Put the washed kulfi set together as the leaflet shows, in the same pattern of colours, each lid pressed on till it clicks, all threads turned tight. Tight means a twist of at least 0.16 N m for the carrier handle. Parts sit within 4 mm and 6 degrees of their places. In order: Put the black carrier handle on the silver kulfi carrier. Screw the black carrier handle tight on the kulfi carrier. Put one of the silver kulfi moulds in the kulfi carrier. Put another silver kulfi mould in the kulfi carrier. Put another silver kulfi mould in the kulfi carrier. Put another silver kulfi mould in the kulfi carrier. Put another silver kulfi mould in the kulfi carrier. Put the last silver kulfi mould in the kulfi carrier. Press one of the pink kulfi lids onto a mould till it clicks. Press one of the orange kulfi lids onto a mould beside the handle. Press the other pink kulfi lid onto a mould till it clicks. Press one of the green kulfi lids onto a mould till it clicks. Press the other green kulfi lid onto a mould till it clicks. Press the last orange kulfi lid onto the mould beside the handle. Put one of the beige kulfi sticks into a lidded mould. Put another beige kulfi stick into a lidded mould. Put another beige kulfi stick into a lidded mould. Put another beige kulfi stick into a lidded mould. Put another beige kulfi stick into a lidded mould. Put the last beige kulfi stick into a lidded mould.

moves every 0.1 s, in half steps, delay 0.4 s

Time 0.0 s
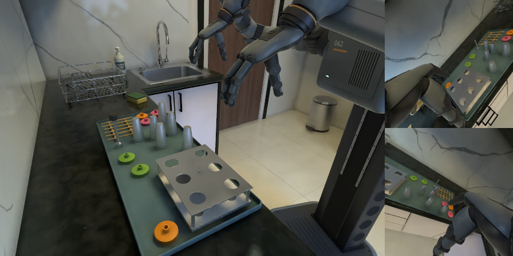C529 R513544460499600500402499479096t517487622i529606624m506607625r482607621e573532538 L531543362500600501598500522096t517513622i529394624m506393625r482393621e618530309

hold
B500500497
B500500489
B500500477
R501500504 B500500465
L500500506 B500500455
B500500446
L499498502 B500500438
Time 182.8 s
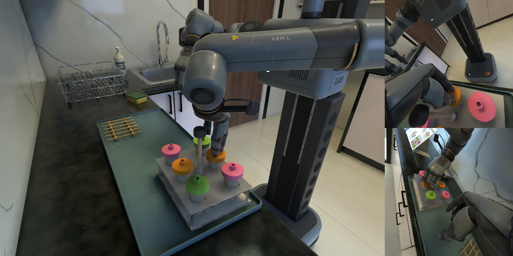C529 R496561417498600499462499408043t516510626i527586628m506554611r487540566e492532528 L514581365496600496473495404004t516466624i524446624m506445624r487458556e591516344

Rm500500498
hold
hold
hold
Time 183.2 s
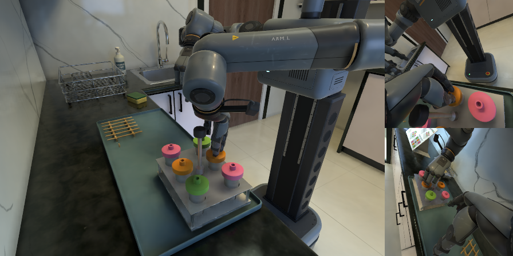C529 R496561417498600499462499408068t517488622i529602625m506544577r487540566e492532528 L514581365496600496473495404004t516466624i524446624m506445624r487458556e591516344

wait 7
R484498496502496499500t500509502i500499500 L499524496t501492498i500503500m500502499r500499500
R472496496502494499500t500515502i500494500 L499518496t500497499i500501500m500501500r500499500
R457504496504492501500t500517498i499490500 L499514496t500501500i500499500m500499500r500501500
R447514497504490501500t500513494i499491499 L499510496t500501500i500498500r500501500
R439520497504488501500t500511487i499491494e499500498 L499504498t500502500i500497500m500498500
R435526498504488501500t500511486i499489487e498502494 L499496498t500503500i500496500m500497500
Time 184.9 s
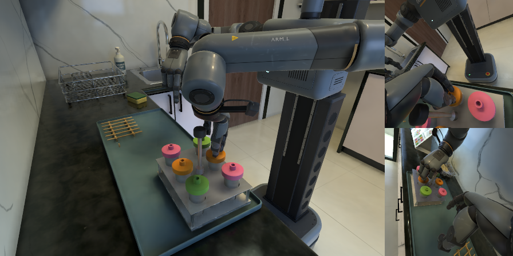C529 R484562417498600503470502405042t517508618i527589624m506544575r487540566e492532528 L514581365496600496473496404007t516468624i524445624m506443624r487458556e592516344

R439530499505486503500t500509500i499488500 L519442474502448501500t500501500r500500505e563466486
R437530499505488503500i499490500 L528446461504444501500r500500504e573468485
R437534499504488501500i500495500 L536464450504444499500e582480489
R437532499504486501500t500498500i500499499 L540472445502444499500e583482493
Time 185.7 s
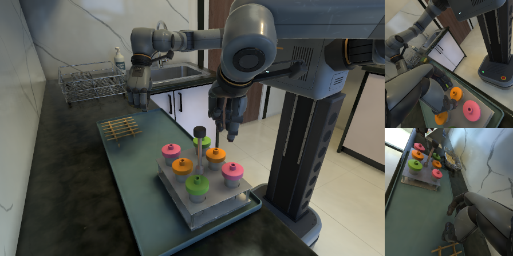C529 R456576417496599510491510401006t517531608i525562609m506544575r487540566e489536520 L520563356498600496521497402030t516477624i526430624m506430624r487460566e610507341

R440536501505488503500t500502500i500501500m500501500r500501500 L543508440502444499500e568498512
R440536501505488503500i500499500 L541512440502444499500e567500514
R442538500505486503500t500502499i500497499m500500499r500500499 L541516440502444501500e561500516
R444538500505486503500t500501500i500499500m500500501r500499500 L542522442502446501500
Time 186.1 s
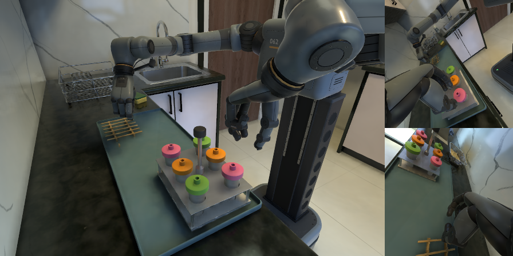C529 R442583418494599513502513401007t517528608i525560609m506543575r487540567e488539511 L529561343499600497560499420030t516477624i526430624m506430624r487460566e628505341

R450538500505488503500t500503499i500498499m500500499r500499499 L539526447502448499500
R460536499505490503500t500501501i500502501m500500501r500500501 L533528455502452499500
R477532498503494503500 L522528469500464500500
R490524501502496501500 L511522482500476500500
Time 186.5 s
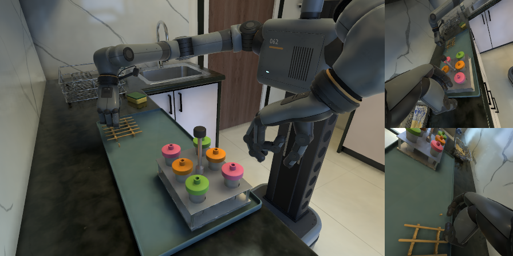C529 R429591418492598516512517402005t517530607i525560609m506544575r487541567e487541499 L538563330500600499588500452030t516477624i526430624m506430624r487460566e642504344

R497514503 L505512494500488500500
L502504499
hold
hold
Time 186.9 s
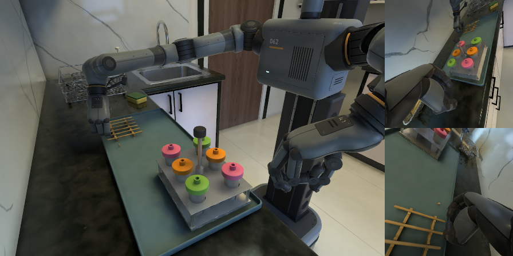C529 R421599418490598518519520404003t517532608i525560609m506544575r487540567e488541485 L545569320500600501599500485030t516477624i526430624m506430624r487460566e650505347

R508514498
R514526498498502501500
R510526499
R502518501
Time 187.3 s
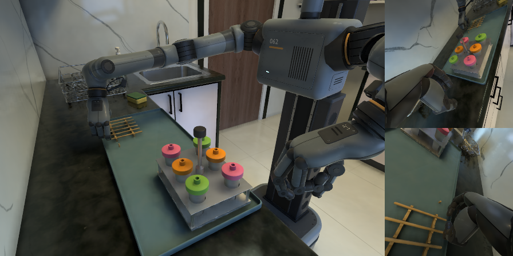C529 R421601418489598519520521404004t517532608i525560609m506544575r487541567e489541483 L546571319500600501600500490030t516477624i526430624m506430624r487460566e651506347

R500512500
hold
hold
R500498500
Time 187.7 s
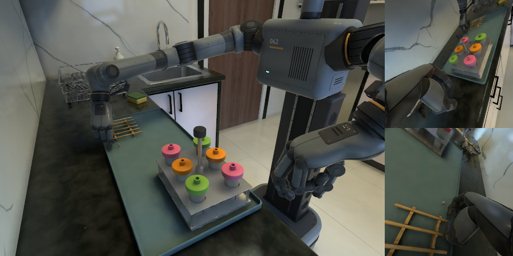C529 R422605418489598519519520404004t517532608i525560609m506544575r487541567e489544486 L546571319500600501599500490030t516477624i526430624m506430624r487460566e651506347

L501500502
hold
Rt500505500i500495500
hold
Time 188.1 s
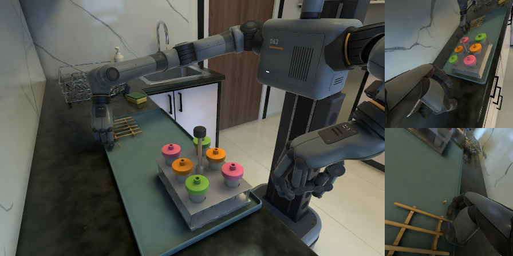C529 R422606418489598518519520404004t517532608i525560609m506544575r487541567e489545485 L546571319500600501599500490030t516477624i526430624m506430624r487460566e651506347

Rt500505500i500495500
Rt500504500i500495500
Rt500503500i500495500
Rt500503500i500495500
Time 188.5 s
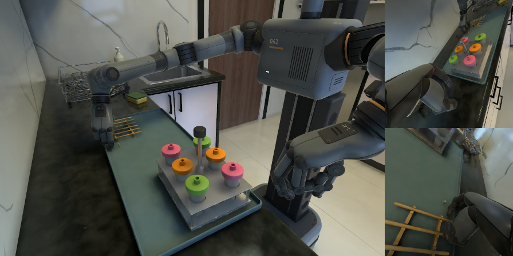C529 R422606418489598518519520404001t517534608i525558609m506544575r487541567e489545485 L546571319500600501599500490030t516477624i526430624m506430624r487460566e651506347

Rt500500499i500499499
Rt501503498i500497497m500500498r500500498
Rt501503497m500500497r500500497
Rt501504498i500495497
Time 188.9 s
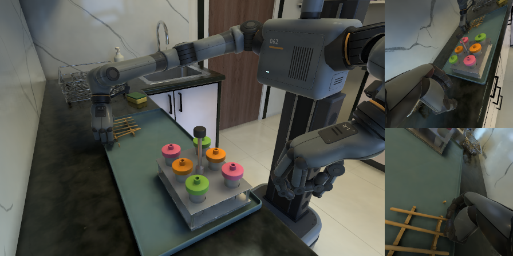C529 R422606418489598518519520404000t517538608i524553610m506544575r487541567e489545485 L546571319500600501599500490030t516477624i526430624m506430624r487460566e651506347

Rm500500497r500500497
R503486497m500500497r500500497
R508460493m500500497
R522438477m500500497r500500497
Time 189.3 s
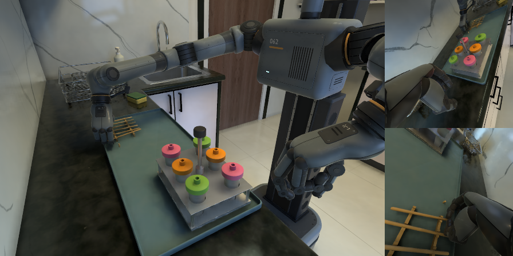C529 R422606418489598518519520404000t517538607i524553609m506544573r487541565e489545485 L546571319500600501599500490030t516477624i526430624m506430624r487460566e651506347

R547428453
R563428438m500500497r500500497
R569434430
R573438427499500504500e500480492
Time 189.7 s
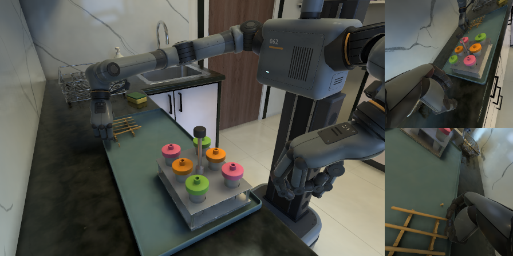C529 R423601417489598518519520404000t517538607i524553609m506544569r487541562e488543487 L546571319500600501599500490030t516477624i526430624m506430624r487460566e651506347

R576442424496502514500m500500498r500501499e498478499
R578444425489504528500
R581448429484506544500
R585448428479508556500
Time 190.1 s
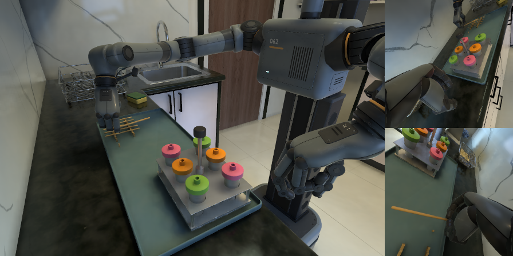C529 R437586403488598518519520404000t517538607i524553609m506544566r487541559e488540488 L546571319500600501599500490030t516477624i526430624m506430624r487460566e651506347

R587452425477508559500
R586454423477508559500
R586456421477508559500
R584458422477508559500
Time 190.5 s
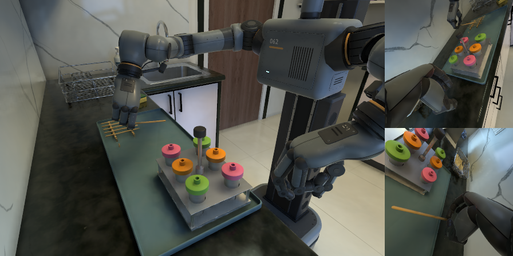C529 R453573386463592511510516402000t517538607i524553609m506544565r487542558e487536489 L546571319500600501599500490030t516477624i526430624m506430624r487460566e651506347

R583460420478510560500
R581462420480510560500
R581464418480510562500e555494395
R578468417478510562500e569492393
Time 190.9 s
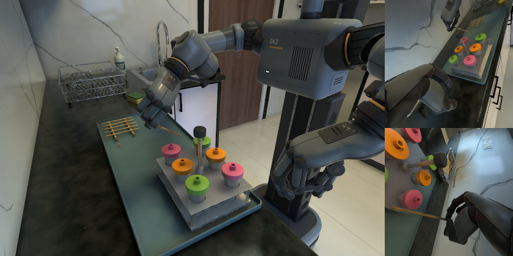C529 R470562369428569501500501400000t517538607i524553609m506544565r487542558e489538482 L546571319500600501599500490030t516477624i526430624m506430624r487460566e651506347

R576472418478510560500e584494395
R567486431481508551500
R547504453488504537500
R524510474494502523500
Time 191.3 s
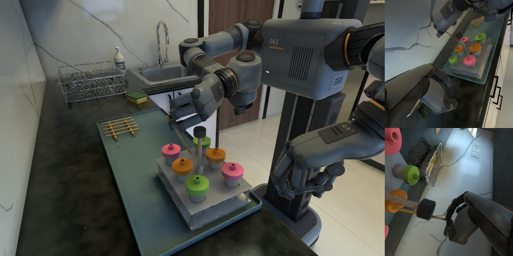C529 R487553351405531499496484401000t517538607i524553609m506544565r487542558e498539460 L546571319500600501599500490030t516477624i526430624m506430624r487460566e651506347

R508506491
hold
hold
hold
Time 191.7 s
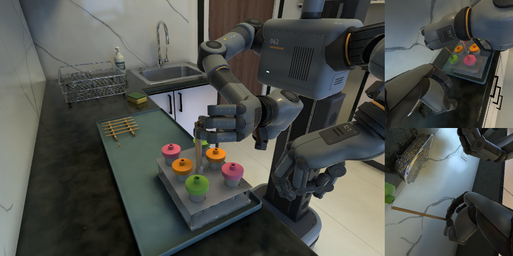C529 R500550337400498502498472404000t517538607i524553609m506544565r487542558e514539442 L546571319500600501599500490030t516477624i526430624m506430624r487460566e651506347

R498498507487500499500
R498494513477500500500
hold
R499498504496500501500
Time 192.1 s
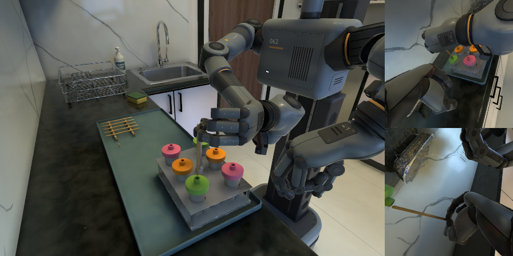C529 R500550337400496503499472404000t517538607i524553609m506544565r487542558e516540440 L546571319500600501599500490030t516477624i526430624m506430624r487460566e651506347

R500500500t501503499i500495496r500501500
hold
hold
R500502500
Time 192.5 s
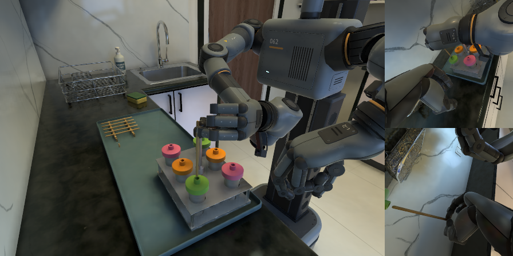C529 R500549339400496503499462408000t517538607i524553609m506544565r487542558e516541441 L546571319500600501599500490030t516477624i526430624m506430624r487460566e651506347

R500504500
R500508500
R500510500
R500510500
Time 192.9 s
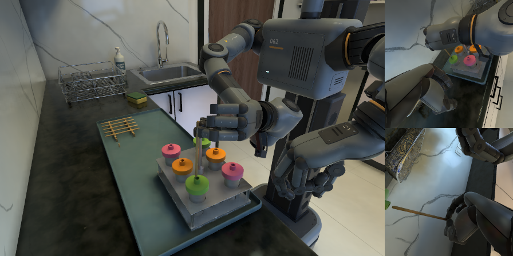C529 R500549339400496503499462408000t517538607i524553609m506544565r486543558e516541441 L546571319500600501599500490030t516477624i526430624m506430624r487460566e651506347

R501512502
hold
R500506500500500500500
R499504498
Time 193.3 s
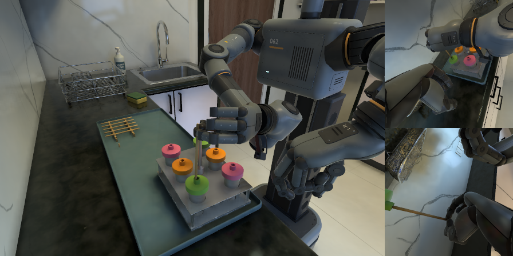C529 R500551339400496503499462408000t517538607i524553609m506544565r486543558e516542441 L546571319500600501599500490030t516477624i526430624m506430624r487460566e651506347

hold
R500500500
R500488500
R500478500
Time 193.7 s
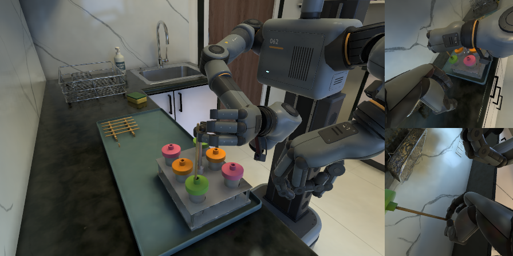C529 R500552339400496503499461408000t516538607i524553609m506544565r486543558e517543441 L546571319500600501599500490030t516477624i526430624m506430624r487460566e651506347

R500482500
R501492502
hold
hold
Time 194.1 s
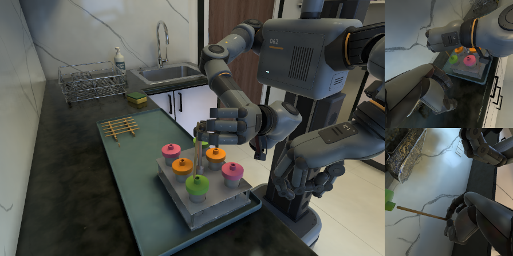C529 R500551339400496503499462408000t517538607i524553609m506544565r486543558e516542441 L546571319500600501599500490030t516477624i526430624m506430624r487460566e651506347

R498506499504500493500
R496510499508500485500e496496501
R498506501507500490500e496494501
R500500500
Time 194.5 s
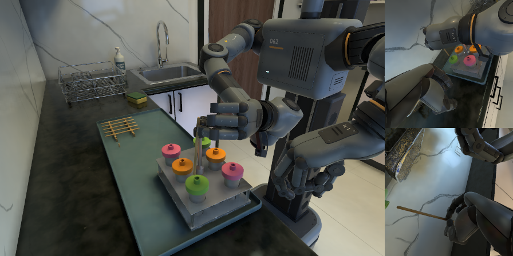C529 R500549339400496503499462408000t517538607i524553609m506544565r486543558e516541441 L546571319500600501599500490030t516477624i526430624m506430624r487460566e651506347

hold
hold
R500502500
R501506502
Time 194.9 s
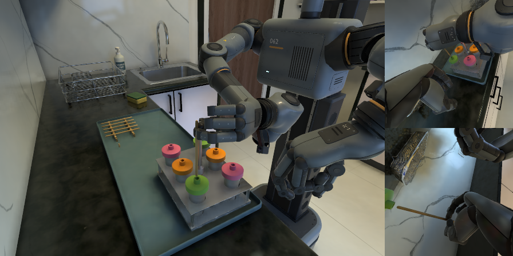C529 R499551338400502503496466406000t517538607i524553609m506544565r486543558e515541441 L546571319500600501599500490030t516477624i526430624m506430624r487460566e651506347

R501508502
R500510500
R500512500
R500510500
R500506500
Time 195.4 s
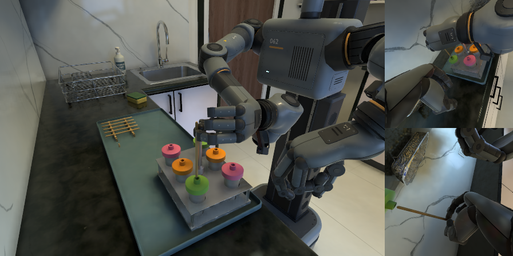C529 R499551339400502503496466406000t517538607i524553609m506544565r486543558e515541441 L546571319500600501599500490030t516477624i526430624m506430624r487460566e651506347

hold
hold
hold
hold
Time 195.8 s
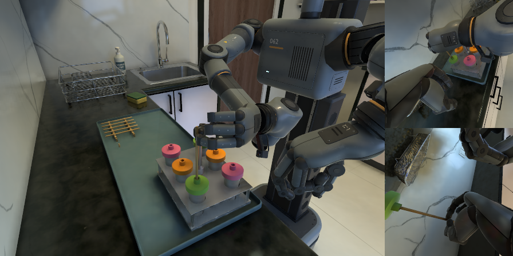C529 R499554338400502503496466406000t517538607i524553609m506544565r486543558e516542441 L546571319500600501599500490030t516477624i526430624m506430624r487460566e651506347

hold
R499498502
hold
R501500502
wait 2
R502522499499500498500
R502546499501500496500
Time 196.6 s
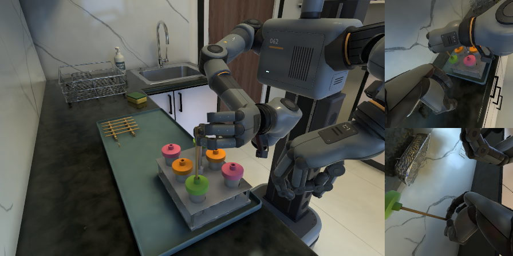C529 R499554339400502503496466406000t517538607i524553609m506544565r486543558e516542442 L546571319500600501599500490030t516477624i526430624m506430624r487460566e651506347

R500560500500500494500
R500562500500500492500
R500562500500500494500e514522498
R502558499e516510491
R502544499e513506494
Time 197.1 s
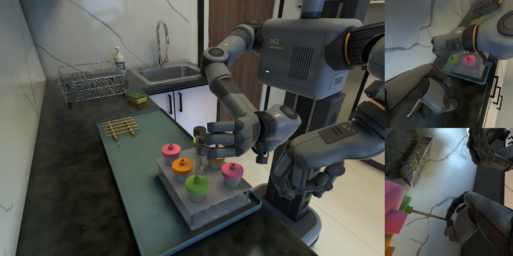C529 R500560339400504503496466406000t517538607i524553609m506544565r486543558e517545441 L546571319500600501599500490030t516477624i526430624m506430624r487460566e651506347

R500530500e509502495
hold
hold
hold
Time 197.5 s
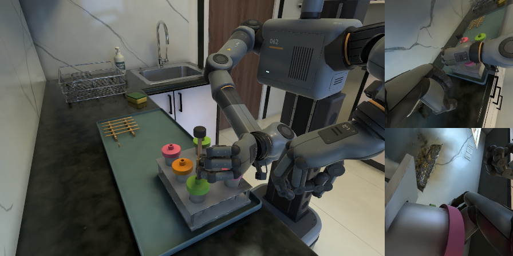C529 R500573338400507503495466406000t517538607i524553609m506544565r486543558e520550441 L546571319500600501599500490030t516477624i526430624m506430624r487460566e651506347

R500502500t502502500i500496498
Rt501501500i500499499
Rt500499500i500501500
Ri500502500
Rt499498500i500502500
